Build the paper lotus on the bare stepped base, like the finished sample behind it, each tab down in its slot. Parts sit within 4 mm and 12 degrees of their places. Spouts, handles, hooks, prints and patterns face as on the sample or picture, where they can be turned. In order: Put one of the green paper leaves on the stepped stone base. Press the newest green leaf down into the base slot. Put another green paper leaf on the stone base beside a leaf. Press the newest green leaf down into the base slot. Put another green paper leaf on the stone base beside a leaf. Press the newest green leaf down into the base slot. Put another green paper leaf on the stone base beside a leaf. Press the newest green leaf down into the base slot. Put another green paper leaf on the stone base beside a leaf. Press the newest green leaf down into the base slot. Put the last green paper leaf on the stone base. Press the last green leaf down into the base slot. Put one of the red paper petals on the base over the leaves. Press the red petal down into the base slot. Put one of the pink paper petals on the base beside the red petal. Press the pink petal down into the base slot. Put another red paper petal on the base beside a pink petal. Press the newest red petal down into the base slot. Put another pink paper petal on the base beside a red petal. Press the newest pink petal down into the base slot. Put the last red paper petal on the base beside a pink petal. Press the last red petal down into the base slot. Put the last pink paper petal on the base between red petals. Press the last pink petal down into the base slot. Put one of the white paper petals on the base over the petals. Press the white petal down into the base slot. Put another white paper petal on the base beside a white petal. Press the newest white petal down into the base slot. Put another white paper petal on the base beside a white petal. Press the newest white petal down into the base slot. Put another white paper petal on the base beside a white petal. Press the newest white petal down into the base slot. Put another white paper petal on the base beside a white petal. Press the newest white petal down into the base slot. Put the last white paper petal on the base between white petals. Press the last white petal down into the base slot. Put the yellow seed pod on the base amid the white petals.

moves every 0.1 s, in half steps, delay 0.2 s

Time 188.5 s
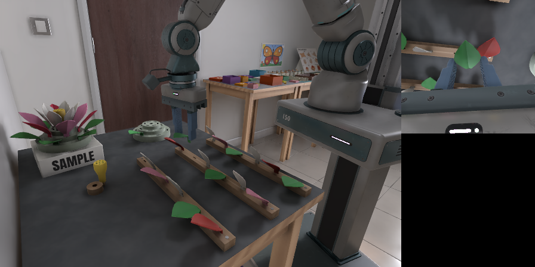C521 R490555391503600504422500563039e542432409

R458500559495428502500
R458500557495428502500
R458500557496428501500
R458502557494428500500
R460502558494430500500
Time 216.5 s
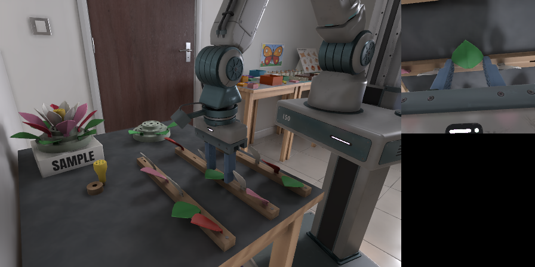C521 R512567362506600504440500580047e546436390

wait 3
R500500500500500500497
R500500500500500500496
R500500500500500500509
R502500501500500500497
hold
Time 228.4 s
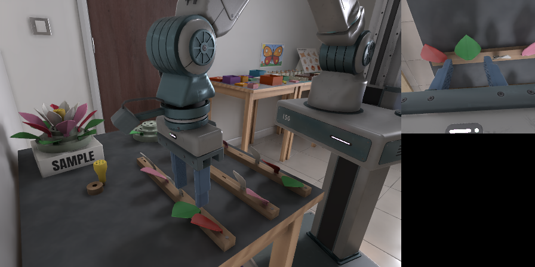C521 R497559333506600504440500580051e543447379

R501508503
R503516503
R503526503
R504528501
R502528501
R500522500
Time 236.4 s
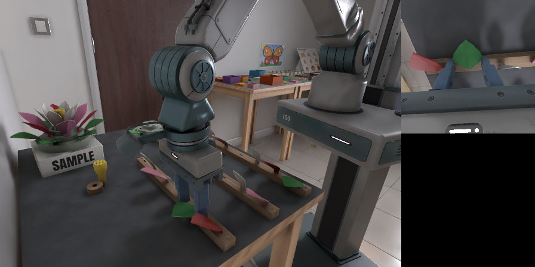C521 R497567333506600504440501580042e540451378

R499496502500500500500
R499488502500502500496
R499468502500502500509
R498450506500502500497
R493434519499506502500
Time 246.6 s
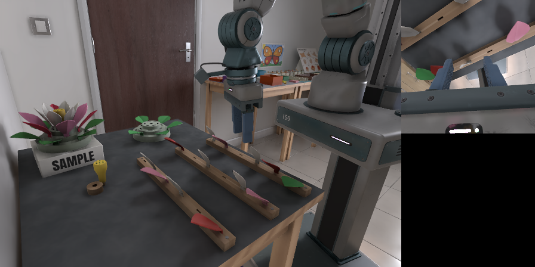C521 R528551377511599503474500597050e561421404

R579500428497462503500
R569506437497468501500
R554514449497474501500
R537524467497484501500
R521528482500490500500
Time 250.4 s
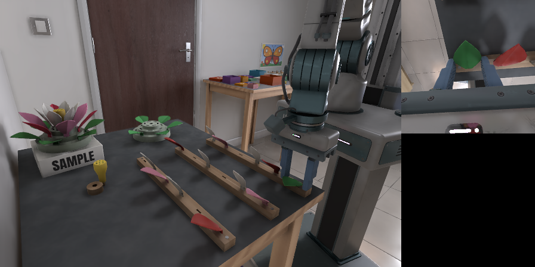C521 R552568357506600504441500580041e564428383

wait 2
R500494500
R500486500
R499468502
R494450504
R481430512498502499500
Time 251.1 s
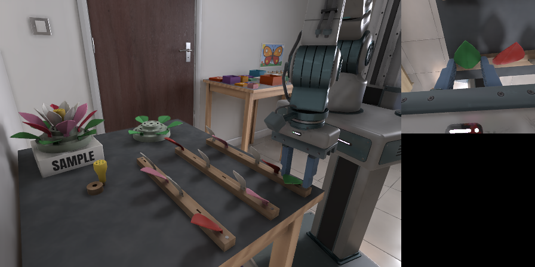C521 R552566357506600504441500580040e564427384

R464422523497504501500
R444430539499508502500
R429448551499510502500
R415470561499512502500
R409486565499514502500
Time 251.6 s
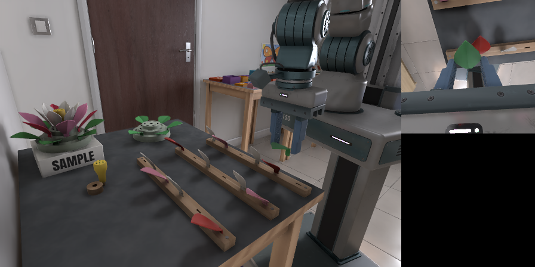C521 R543548363505600503444500583040e571418398

R404496566499514502500
R404500566499514502500
R406502568499514502500
R406502567499514504500
R406500567499514504500
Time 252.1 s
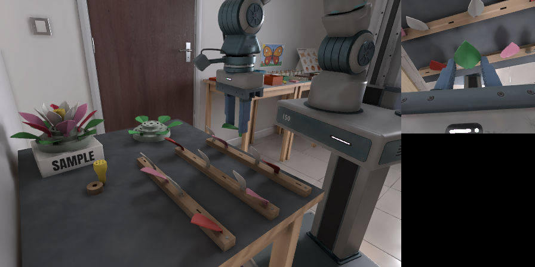C521 R519545379504600501454501589040e564418407

R406500567499514504500
R406500567501514504500
R404502566501514504500
R404500566499512502500
R406500567499514502500
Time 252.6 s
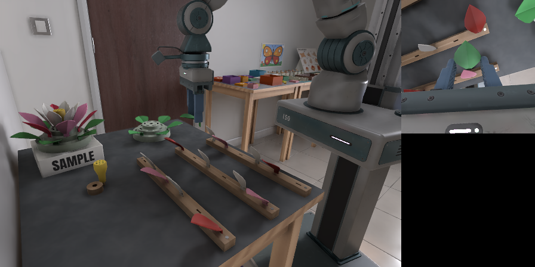C521 R494546397501600500466501594040e553423413

R406500566499514504500
R407502565501514504500
R406502567501514504500
R406504567499514504500
R406512567499512504500
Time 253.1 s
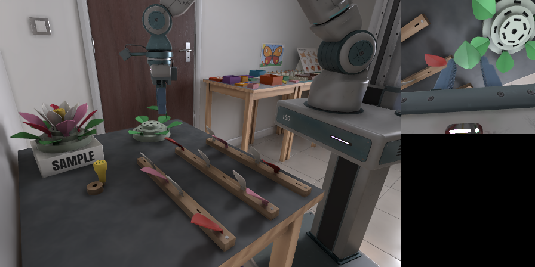C521 R469546414499600499478501597040e540432420

R410524563501512504500
R422540553501512504500
R438550542499510502500
R460552530499506502500
R477546517
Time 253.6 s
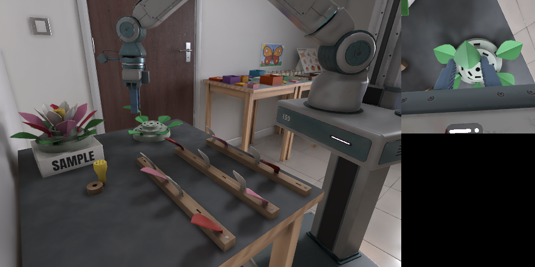C521 R447552429497600499489501599040e526447427

R491534507501502503500
R497522503
R500512500
R501506498
hold
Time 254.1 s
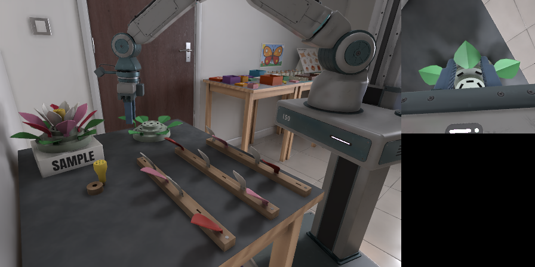C521 R442561433496600499491501600040e520457429

R500500500
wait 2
R502502501501500496500
R502506501502500494500
R500508500
R500508500
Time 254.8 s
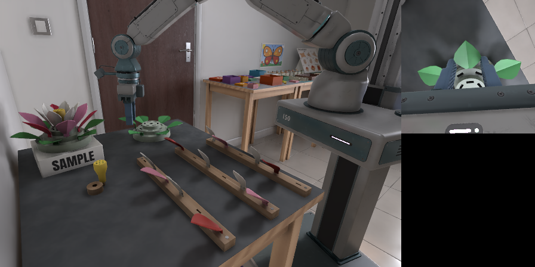C521 R443562433497600500491500600040e519458429

R500508500
R501510498
R500508500
R500506500500500500511
R500502500
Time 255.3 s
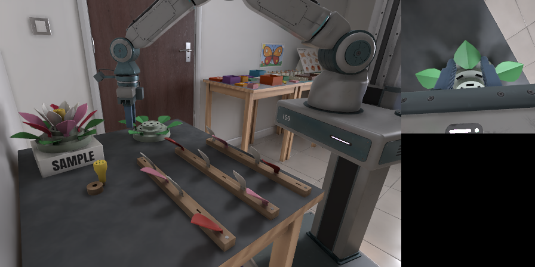C521 R442564433498600500491500600040e518460428

hold
hold
R502498501501500498500
R506496500501500485500
R512492502502500471500
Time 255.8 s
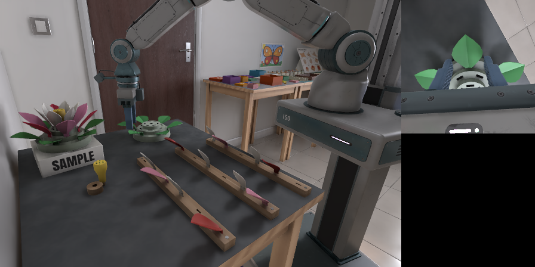C521 R443564433498600500491500600051e518460428

R515490501504500465500
R516490502504500465500
R511492500502500477500
hold
hold
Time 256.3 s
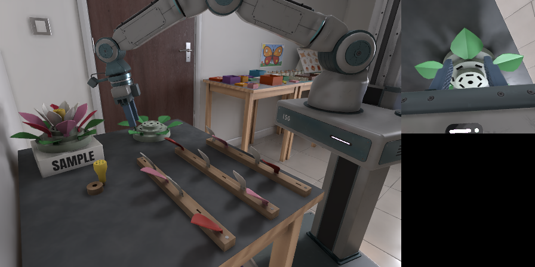C521 R446562433523597502491500600051e513470428

R502500501
hold
hold
hold
hold
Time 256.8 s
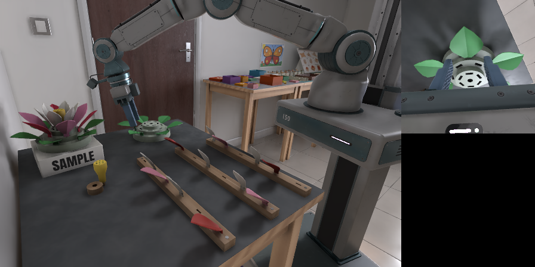C521 R446562433524597502491500600051e513472428

hold
hold
R500500500500500500460
R500500500500500500460
R500500500500500500460
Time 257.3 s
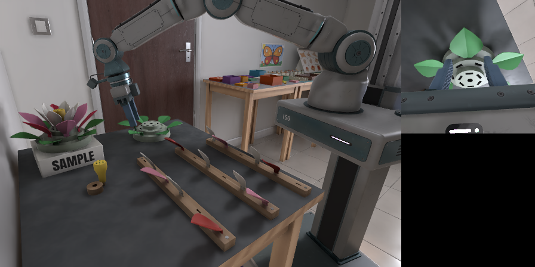C521 R446562433524597502491500600051e513472428

R500500500500500500482
hold
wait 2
R500504500
R500508500
R503514499
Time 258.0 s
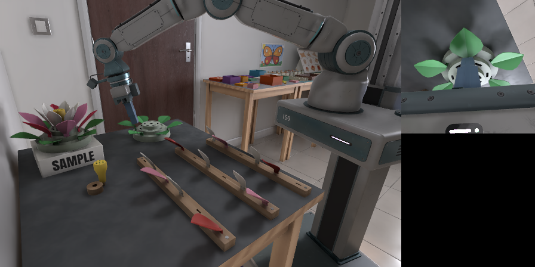C521 R446562433524597502491500600000e513472428

R504514499
R506514500
R506512502
R504504501
R503490499
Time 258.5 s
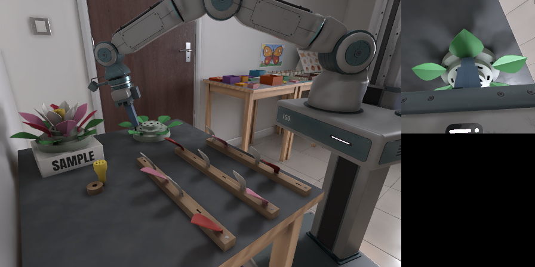C521 R446565433524597502491500600000e512473428

R504468495500498500500
R508446488499496502540
R522436474499490502540
R536440458499484504532
R553456440500476506500
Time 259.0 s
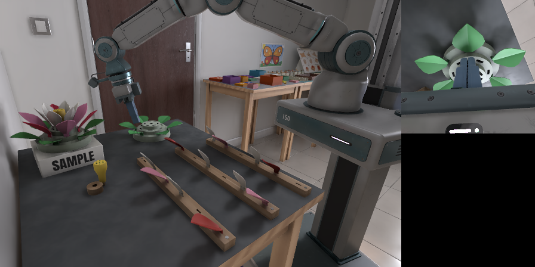C521 R448560432524597502490500599015e514468427

R565474425499470508500
R572490417497466508500
R572498415498466506500
R572500415496466505500
R570500417495466507500
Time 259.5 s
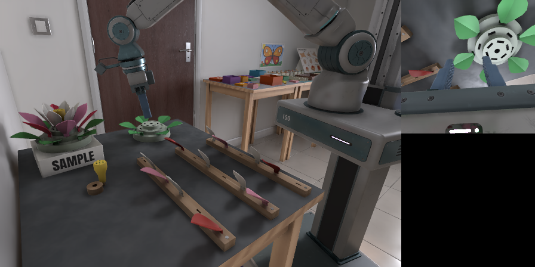C521 R462550416517598506468500595047e526447419

R562500427495472507500
R551504440496476505500
R536514460497484501500
R521522476497490501500
R508524490
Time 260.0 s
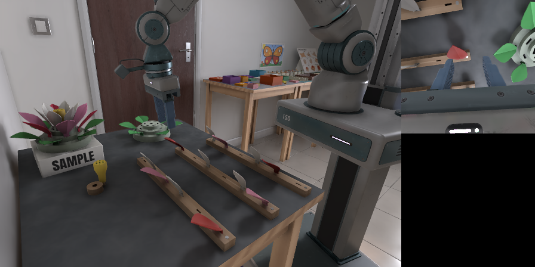C521 R479551396509599507443500582047e537436411

R503520499
R500512500
R500506500
hold
hold
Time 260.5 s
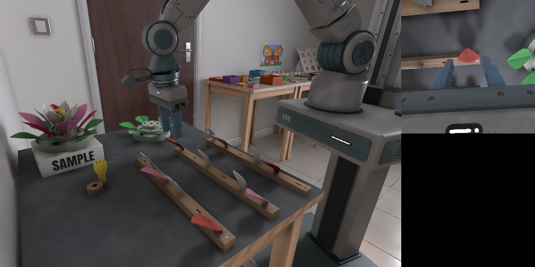C521 R482556393508599506440500580047e537437410

hold
R499508502
R499514504
R499522504
R501524503
R502522501
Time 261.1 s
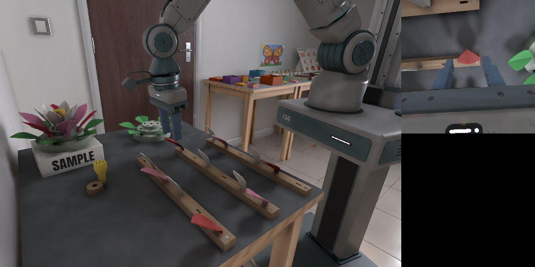C521 R482557393508599506440500580047e536438410

R500518500
R500514500
R500508500
hold
R500500500
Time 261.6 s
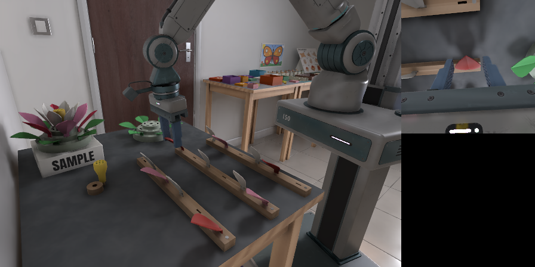C521 R482563394508599506440500580047e533441409

R500500500499500502497
R500500500499500502496
hold
R500500500500500500497
hold
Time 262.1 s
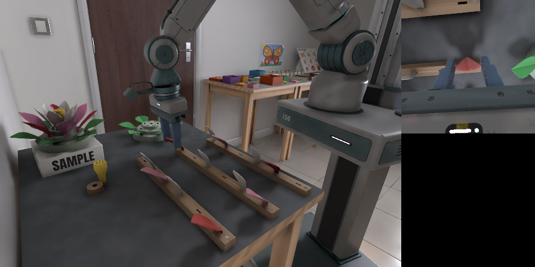C521 R482563394508600506440500580043e533440409

hold
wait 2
R500500500500500500497
R500500500500500500496
R500500500500500500509
R500500500500500500497
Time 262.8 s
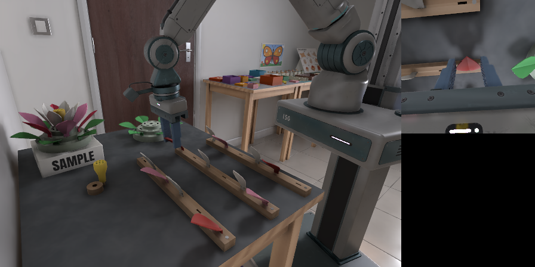C521 R482563394508600506440500580039e533440409

hold
hold
R500500500500500500496
hold
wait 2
R500494500
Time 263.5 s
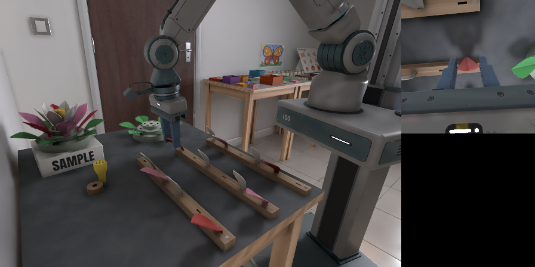C521 R482563394508600506440500580035e533440409

R500486500
R499468502
R494452504
R482442515
R469444527497502501500
R450460544497502503500
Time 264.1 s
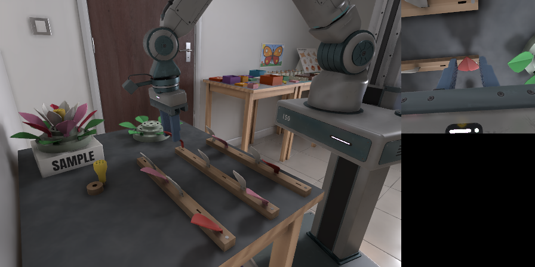C521 R481557394507600506440500580035e536437410

R436478556496502505500
R423494566496502505500
R417500572496502505500
R416502574496502505500
R418502571496502505500
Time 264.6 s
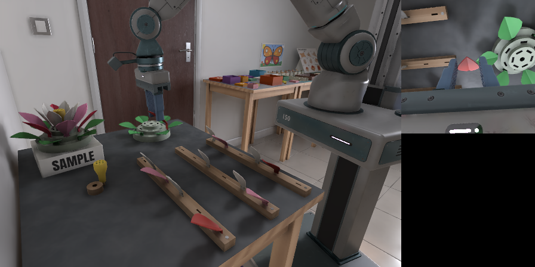C521 R467548405505600503441500581035e534438418

R429502562498500506500
R445506548498500506500
R463514532
R479522518
R491524507499500502500
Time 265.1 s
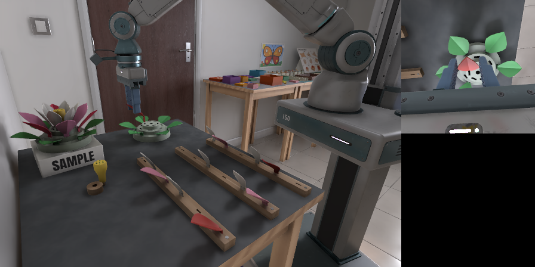C521 R448549422501600500442500581035e525449427

R497520501
R501512498
R499506497
R500502500
hold
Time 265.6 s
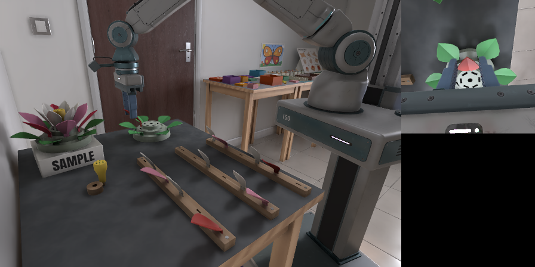C521 R445554424500600499442500581035e522453429

hold
hold
R501502498502502501500
R501506498503502499500
R501508498503500499500
R499510502
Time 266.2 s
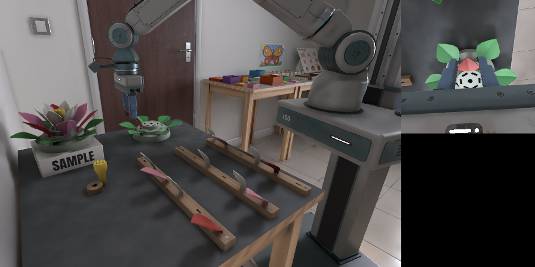C521 R445554425499600500442500582035e522453428

R499508502
R500508500
hold
R500504500500500500512
hold
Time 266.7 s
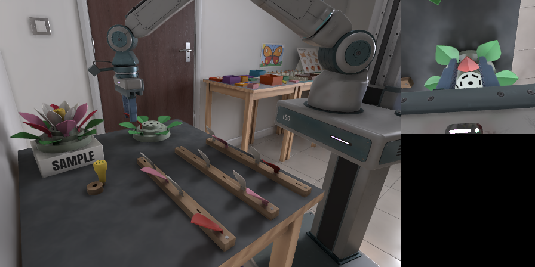C521 R445556424500600501442499582035e521454428

hold
hold
R500498500
R500486500
R501472498
R500462489501500496500
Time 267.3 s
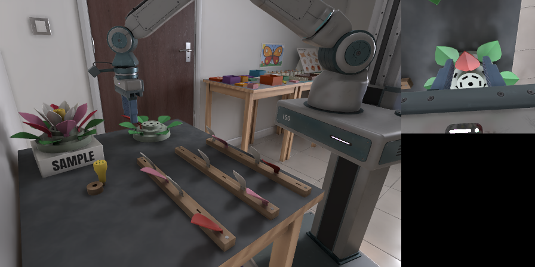C521 R445557424500600501442499582047e521454428

R498464476505500493500
R498474465508500490500
R498488459508500488500
R498498465506500489500
R498504476505500491500
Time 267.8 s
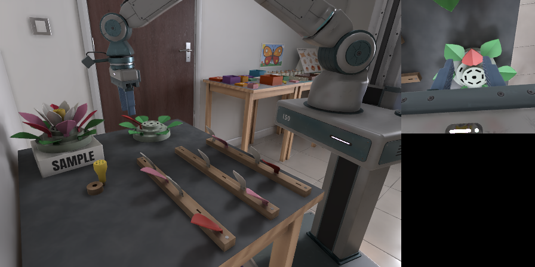C521 R445549420504600504442499582047e522453424

R500502489
hold
hold
hold
hold
R498508495498500499500
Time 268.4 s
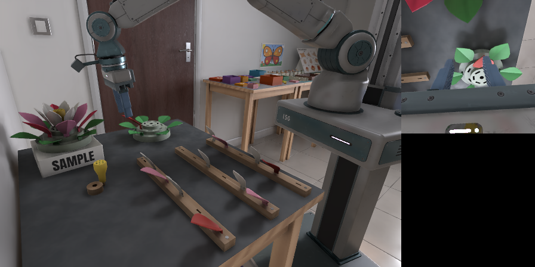C521 R445549415510599507442500582047e519458420

R496514492
R499516496
R504510501
R506506506
R507506509
R506500506
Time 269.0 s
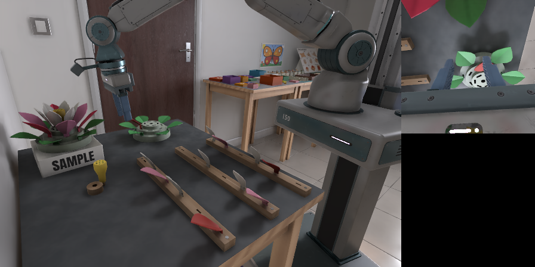C521 R444551414510599507442500581047e519459420

R505490504
R506478500
R511470498
R528476493
R546488489
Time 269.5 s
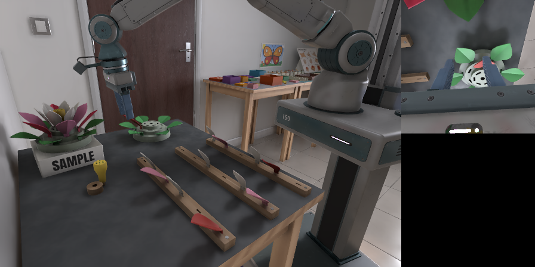C521 R446550415510599507442500582047e520457420

R570496482
R586498478
R600498476499498502500
R604498475
R607498474
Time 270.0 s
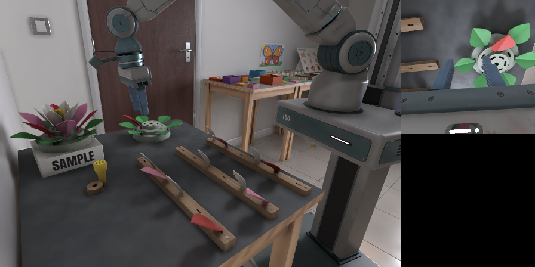C521 R460547412510599507442500582047e528444419

R607498472
R607500474500498500500
R605500474
R602500475
R597504477499498497500
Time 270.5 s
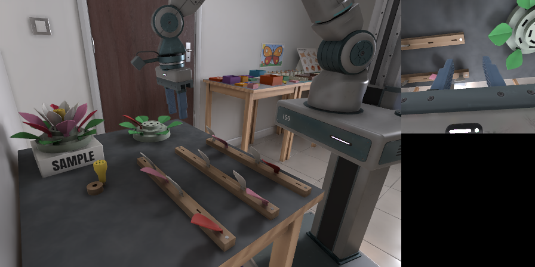C521 R487547405508599507441500581047e544429416

R583514481
R565524485
R542530489500500500500
R523532495
R509530499
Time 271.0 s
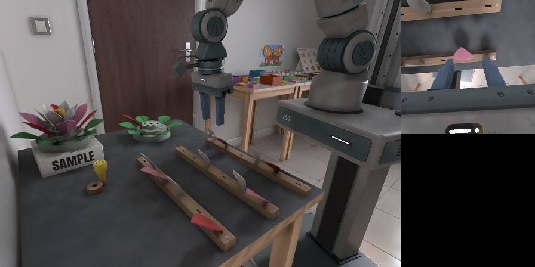C521 R510550400509599506440500580047e555422414

R503522499
R500512500
hold
hold
hold
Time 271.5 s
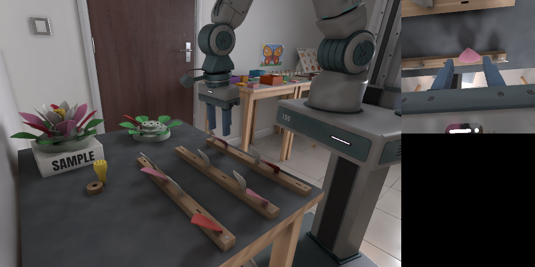C521 R513556399508599506440500580047e552424412

hold
R500508500
R501516503
R501522503497500501500
R501524503
R499522502
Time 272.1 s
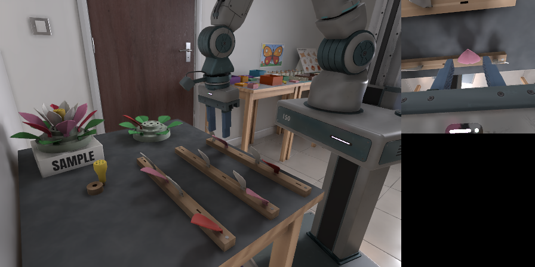C521 R513558399509599506440500580047e551425412

R499520502
R500514500
R500508500
hold
hold
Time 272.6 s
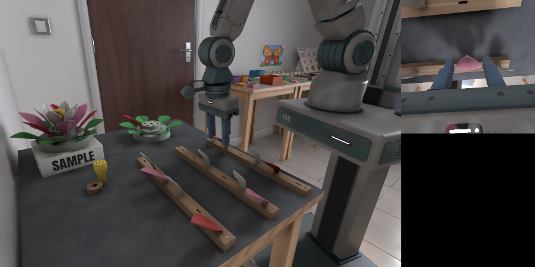C521 R513563400508600505440500580047e547427411

R500500500500500500497
hold
R500500500500500500497
hold
hold
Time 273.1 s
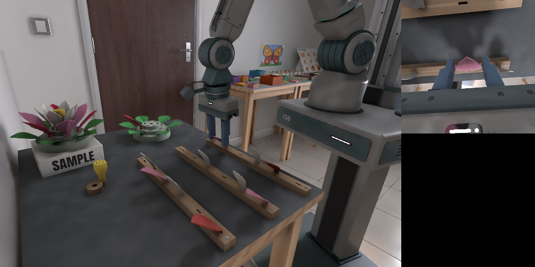C521 R513563400508600505440500580044e547428411

hold
R500500500500500500497
R500500500500500500496
R500500500500500500509
R500500500500500500497
hold
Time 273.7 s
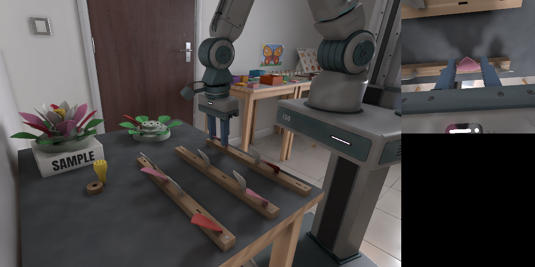C521 R513563400508600505440500580040e547428411

hold
R500500500500500500496
R500500500500500500509
R500500500500500500497
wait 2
R500500500500500500496
R500500500500500500509
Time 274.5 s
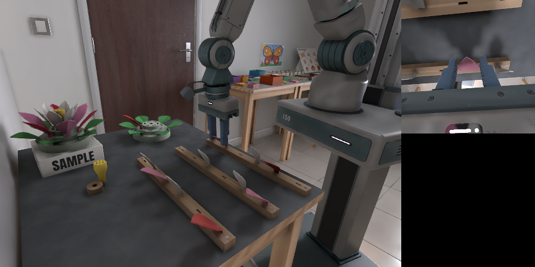C521 R513563400508600505440500580036e547428411

R500500500500500500497
R500500500500500500496
R500500500500500500509
R500500500500500500513
hold
hold
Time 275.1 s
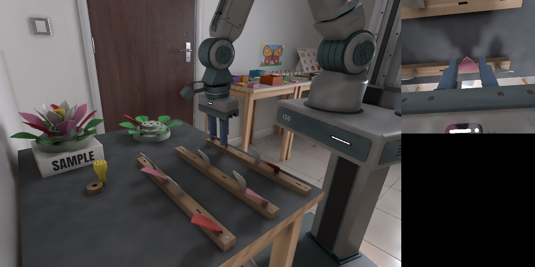C521 R513563400508600505440500580034e547428411

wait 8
R500500500500500500497
hold
R500500500500500500497
hold
hold
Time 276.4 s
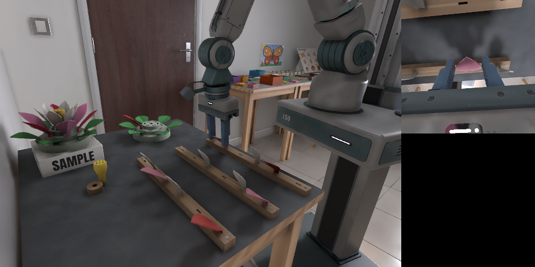C521 R513563400508600505440500580043e547428411

hold
hold
R500500500500500500497
R500500500500500500496
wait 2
R500494500
